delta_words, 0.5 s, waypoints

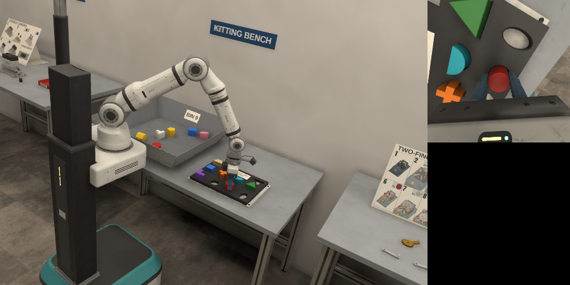R 193 901 1412, 0 100 -1, -5 -1 -100, 39. Base. Camera 945, 6 44 90, 99 -13 0

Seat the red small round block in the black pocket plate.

R down 5 tipaway 0 open 15 B500500500
